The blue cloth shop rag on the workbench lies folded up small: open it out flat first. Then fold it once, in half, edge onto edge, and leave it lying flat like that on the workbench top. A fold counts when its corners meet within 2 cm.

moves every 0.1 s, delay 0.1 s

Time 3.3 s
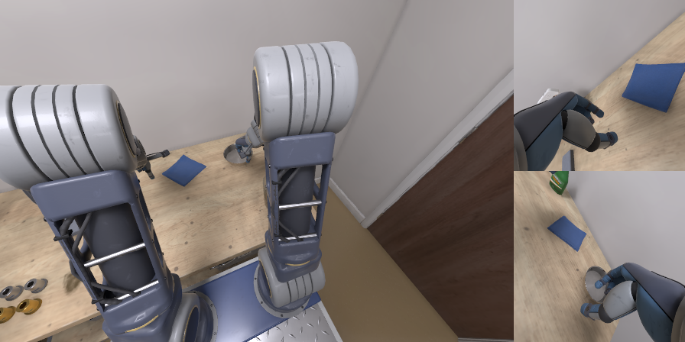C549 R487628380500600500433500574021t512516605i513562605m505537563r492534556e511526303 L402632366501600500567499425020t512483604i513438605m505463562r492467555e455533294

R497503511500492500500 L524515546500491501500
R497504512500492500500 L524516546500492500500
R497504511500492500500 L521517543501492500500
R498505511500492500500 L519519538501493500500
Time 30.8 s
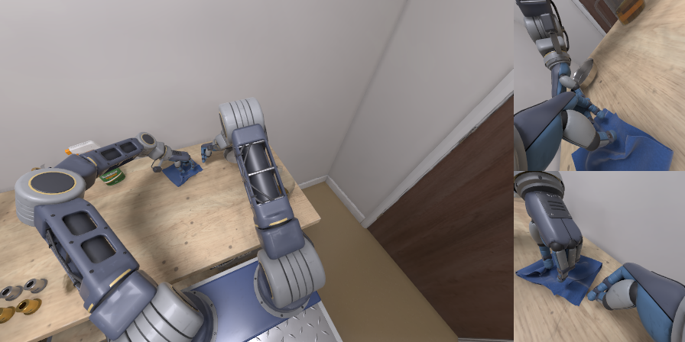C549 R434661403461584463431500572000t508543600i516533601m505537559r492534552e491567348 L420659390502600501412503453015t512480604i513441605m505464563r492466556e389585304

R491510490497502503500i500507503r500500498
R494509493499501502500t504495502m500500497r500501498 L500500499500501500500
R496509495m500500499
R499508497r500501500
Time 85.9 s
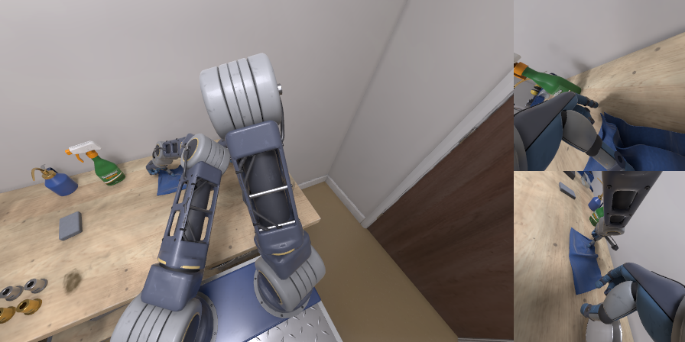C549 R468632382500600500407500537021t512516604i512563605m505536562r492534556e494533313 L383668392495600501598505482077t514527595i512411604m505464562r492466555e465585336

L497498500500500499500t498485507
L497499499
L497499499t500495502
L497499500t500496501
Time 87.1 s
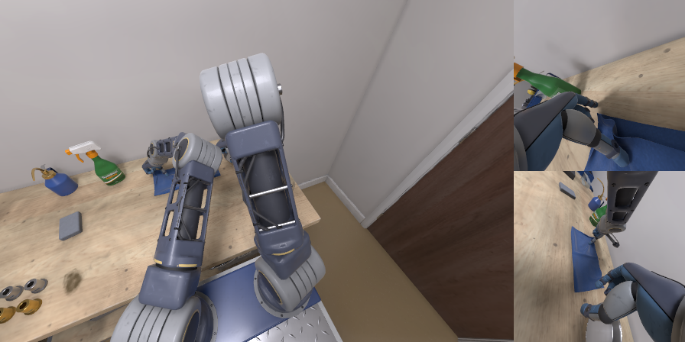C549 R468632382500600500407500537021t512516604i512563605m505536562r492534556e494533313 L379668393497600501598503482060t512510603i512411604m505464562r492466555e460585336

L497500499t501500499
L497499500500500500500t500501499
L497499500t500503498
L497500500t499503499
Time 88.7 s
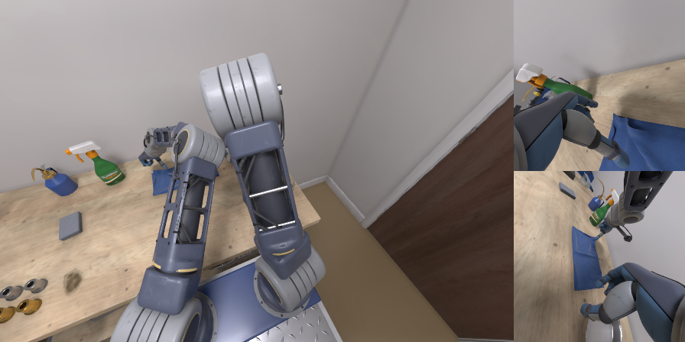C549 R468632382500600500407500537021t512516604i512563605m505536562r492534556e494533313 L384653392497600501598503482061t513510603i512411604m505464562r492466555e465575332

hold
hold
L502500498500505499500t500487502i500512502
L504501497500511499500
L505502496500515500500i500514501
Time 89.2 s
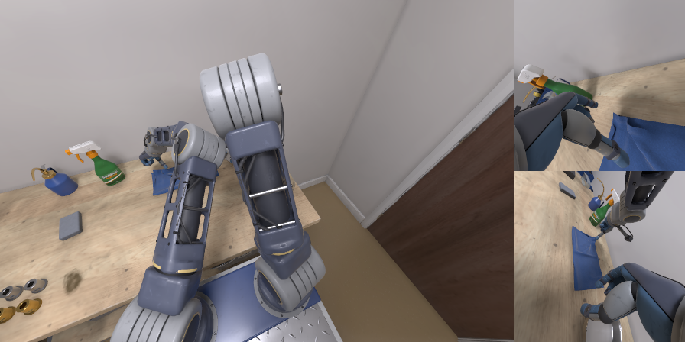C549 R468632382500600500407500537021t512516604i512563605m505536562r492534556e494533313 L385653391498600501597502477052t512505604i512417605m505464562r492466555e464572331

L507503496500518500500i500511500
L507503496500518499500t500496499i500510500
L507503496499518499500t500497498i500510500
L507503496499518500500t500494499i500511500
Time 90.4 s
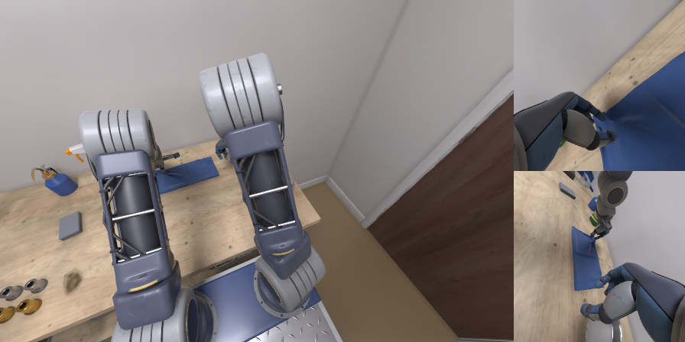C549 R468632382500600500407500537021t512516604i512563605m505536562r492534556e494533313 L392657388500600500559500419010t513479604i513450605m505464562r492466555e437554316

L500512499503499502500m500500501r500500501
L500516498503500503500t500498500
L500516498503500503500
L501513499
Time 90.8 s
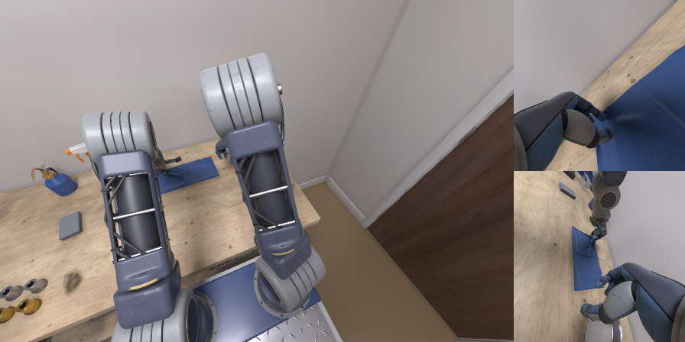C549 R468632382500600500407500537021t512516604i512563605m505536562r492534556e494533313 L392662388497600504559505420007t513475604i513448605m505463563r491466556e437557319

L501511499501500500500
L501508499
L500506499
L500503499
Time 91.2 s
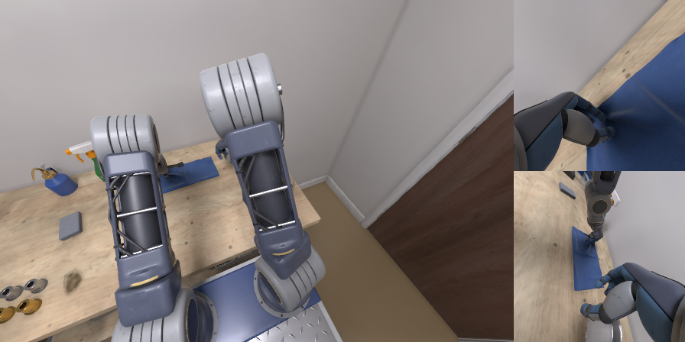C549 R468632382500600500407500537021t512516604i512563605m505536562r492534556e494533313 L392667388496600505559507420006t513474604i513448605m505463563r492466556e436559321

hold
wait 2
L499500500t499507500i499493500
L498500502499500499500t499522500i499481501
L498500502t499537497i499470500
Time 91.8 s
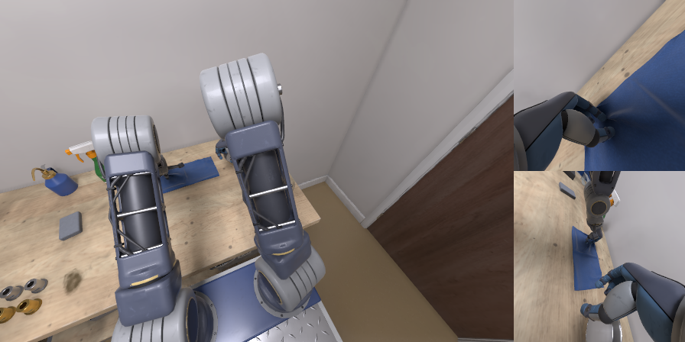C549 R468632382500600500407500537021t512516604i512563605m505536562r492534556e494533313 L392667389496600505559506420010t513477604i513444605m505463563r492466556e436560321

L499500501499500499500t500543493i500472499
L499501501t501538489i501481497
L498500502499500500500t502523490
L498499503t501498501
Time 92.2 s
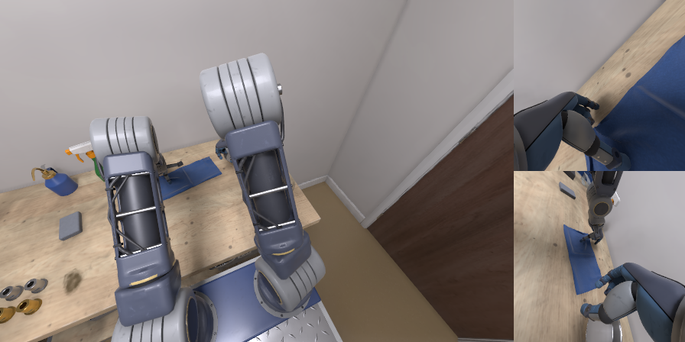C549 R468632382500600500407500537021t512516604i512563605m505536562r492534556e494533313 L391668390498600504559504420072t513523598i512413604m505463563r492466556e435561322

L499499503t499488506
L498499502t499486507
L498499502500500499500t499491504
L498499502499500499500
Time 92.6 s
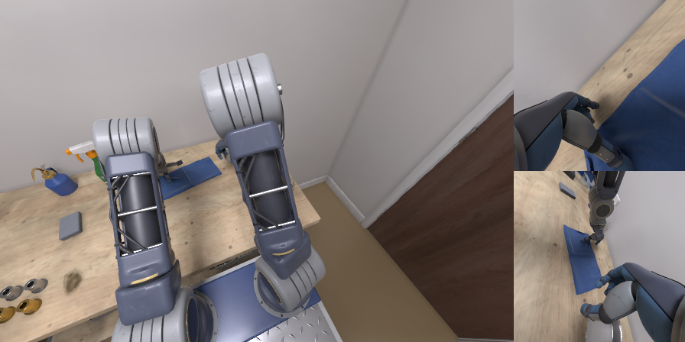C549 R468632382500600500407500537021t512516604i512563605m505536562r492534556e494533313 L390668391498600503559504420062t513514602i513414605m505463563r492466556e434562322

L498499502t500497501
L498499502
L498498502t500498501
L498499502
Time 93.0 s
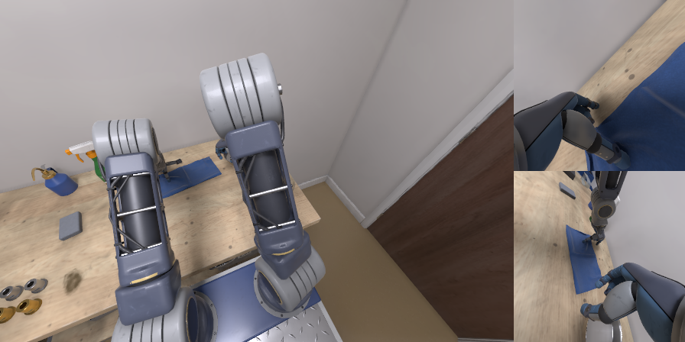C549 R468632382500600500407500537021t512516604i512563605m505536562r492534556e494533313 L389668392499600502559502420060t513511603i513414605m505463563r492466556e434563323

L498499502500499500500t500495501i500505500
L499497501500495500500t500494501i500505500
L500495500500491500500t500494501i500503500
L501493499500487500500i500499499
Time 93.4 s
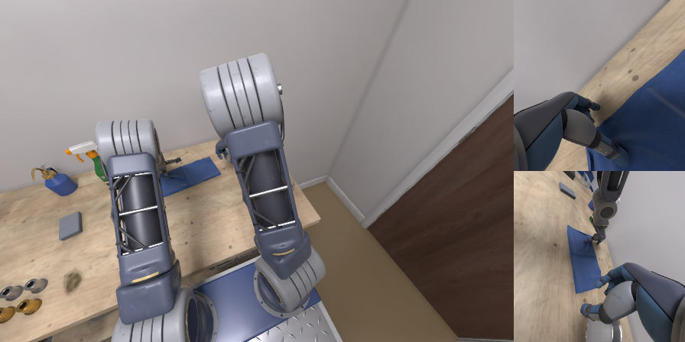C549 R468632382500600500407500537021t512516604i512563605m505536562r492534556e494533313 L388667393499600502563502423052t513507604i513421607m505463563r492466556e438564324

L500491499500484500500i500497498
L501490500500483500500i500497498
L501490500500483500500t500494500i500492498
L500491500500483500500t500491499
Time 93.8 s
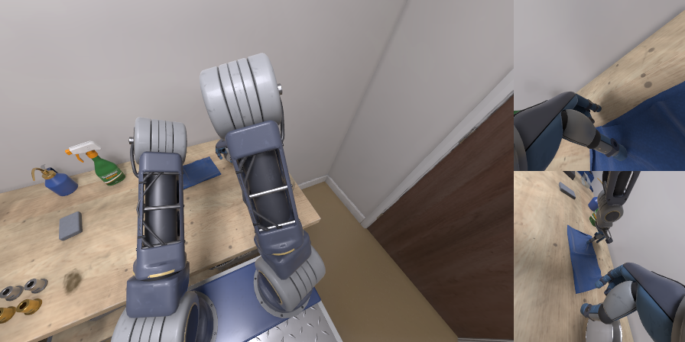C549 R468632382500600500407500537021t512516604i512563605m505536562r492534556e494533313 L388664393499600501580502440047t513503605i513422607m505463563r492466556e453568329

L500491501500483500500t500490499
L500491502500483500500t500490500
L500491502500483500500t500489500
L500492502499483499500t500489500
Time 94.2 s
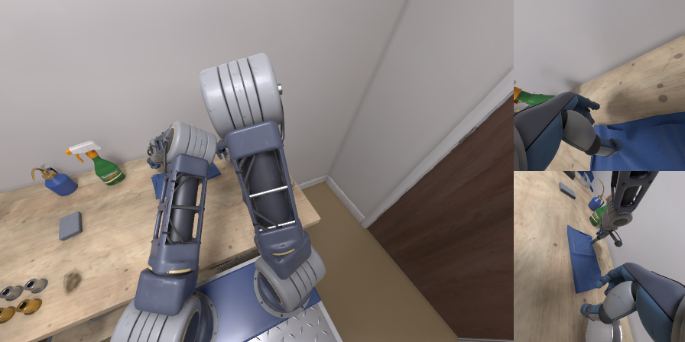C549 R468632382500600500407500537021t512516604i512563605m505536562r492534556e494533313 L388660394499600501593501462039t513491604i513416606m505463563r492466556e464575332

L500492503499483499500t500491500
L500492503500483500500t500502500i500503501m500500499r500500499
L500492502500484500500t500498499i500509501m500500498r500500498
L500493502500486500500t500501500i500508500m500500499r500500499
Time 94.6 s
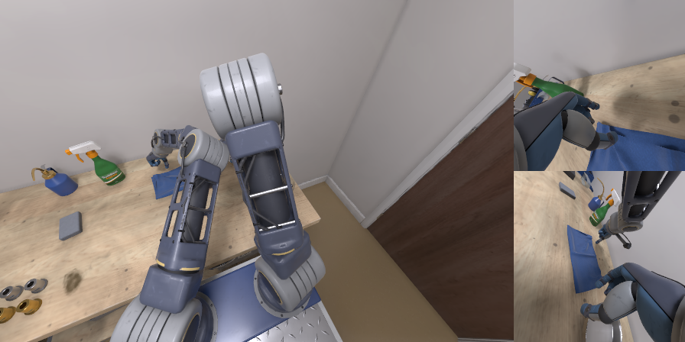C549 R468632382500600500407500537021t512516604i512563605m505536562r492534556e494533313 L388657396500600500599500487031t513484605i513418606m505463562r492466556e467583335

L500494501500488500500t500499500i500507499m500500501
L500496500500493500500t500499501i500506499m500500501r500500501
Lt500498500i500509499
Lt500497500i500511500
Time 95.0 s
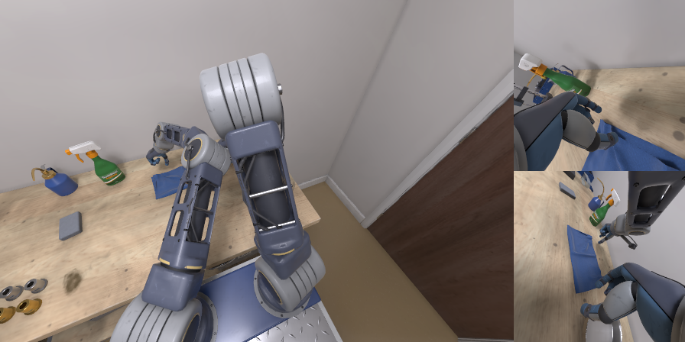C549 R468632382500600500407500537021t512516604i512563605m505536562r492534556e494533313 L388655397500600500600500502024t513483605i513429606m505463562r492466555e466586336

Li500511500
Lt500493499i500505500m500500499r500500499
Lt500499500i500504500m500500501r500501500
Lt500497499i500505499m499500500r500500499
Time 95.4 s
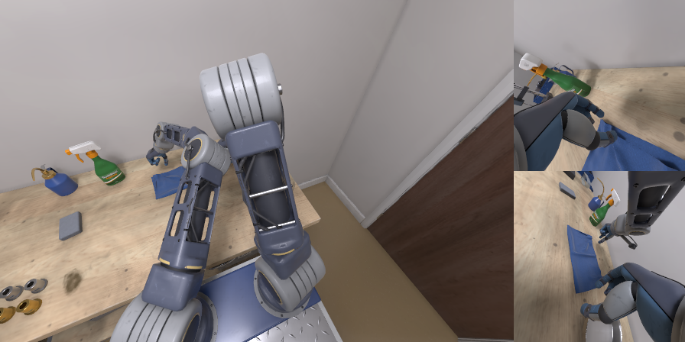C549 R468632382500600500407500537021t512516604i512563605m505536562r492534556e494533313 L388655397500600500600500502014t513478604i513439605m505464562r492466555e466586336

L500495497500502500500t500501500i500503500m500500501r500500501
L500489494500504500500t500505500i500497500
L500479488500508500500t500510500i500491500
L499470482500513500500t500510500i500491500
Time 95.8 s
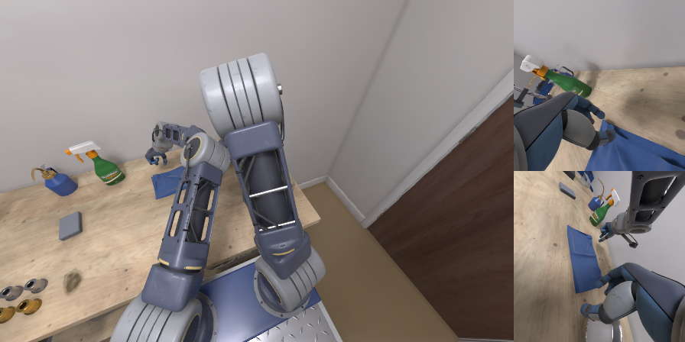C549 R468632382500600500407500537021t512516604i512563605m505536562r492534556e494533313 L388652395500600500600500497016t513480604i513440605m505464563r492466556e468580334

L498467476500515500500
L497469471500516500500
L497474466500516500500
L496479462500516500500
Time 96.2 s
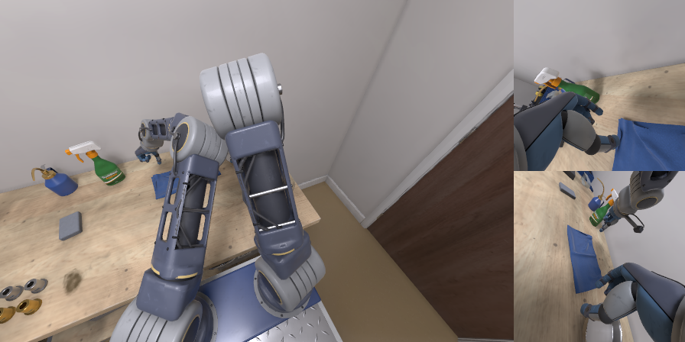C549 R468632382500600500407500537021t512516604i512563605m505536562r492534556e494533313 L387639384500600500597500474028t513489604i513433605m505464563r492466556e467559322

L495482460500516500500
L495484460500516500500
L495485460500516500500
L496485461500516500500
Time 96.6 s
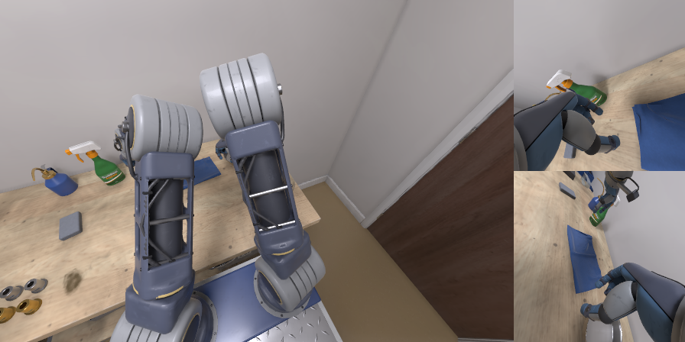C549 R468632382500600500407500537021t512516604i512563605m505536562r492534556e494533313 L385632368500600500587500452028t513489604i513433605m505464563r492466556e457540305

L497487469500513500500
L498490478499509500500
R500499499 L499494488
L500498495500501500500
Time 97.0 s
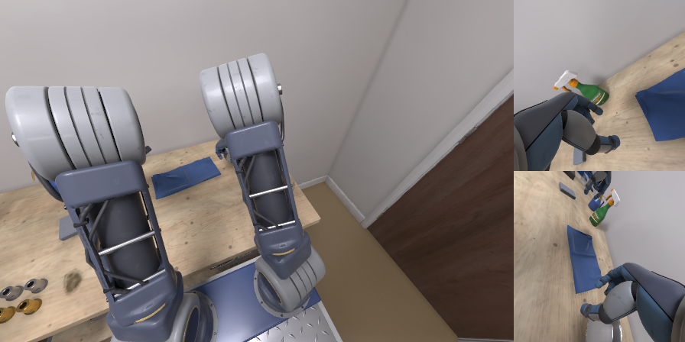C549 R468632382500600500407500537021t512516604i512563605m505536562r492534556e494533313 L384627356500600500578500437028t513489604i513433605m505464563r492466556e450532292

hold
hold
hold
hold
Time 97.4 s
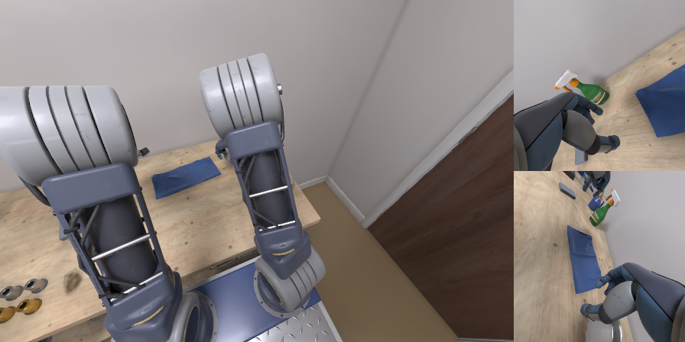C549 R468632382500600500407500537021t512516604i512563605m505536562r492534556e494533313 L383627355499600500578500437028t513489604i513433605m505464563r492466556e449532292

L500499499
hold
hold
hold
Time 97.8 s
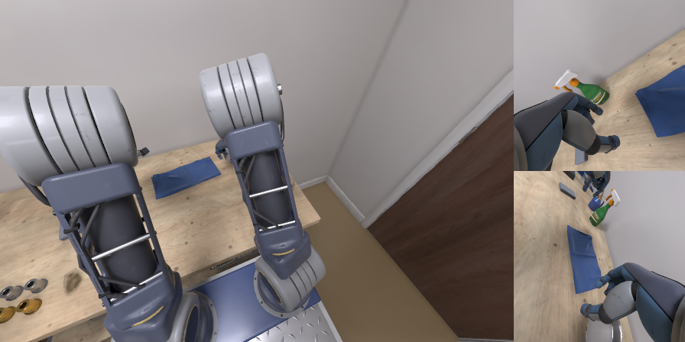C549 R468632382500600500407500537021t512516604i512563605m505536562r492534556e494533313 L383627355500600500578500437028t513489604i513433605m505464563r492466556e449532292

hold
hold
hold
hold
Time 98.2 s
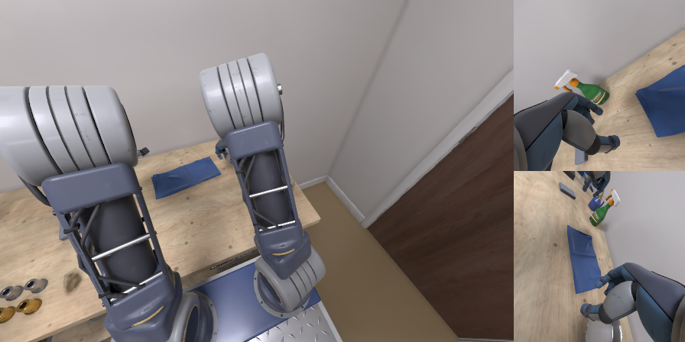C549 R468632382500600500407500537021t512516604i512563605m505536562r492534556e494533313 L383627355500600500578500437028t513489604i513433605m505464563r492466556e449532292

done
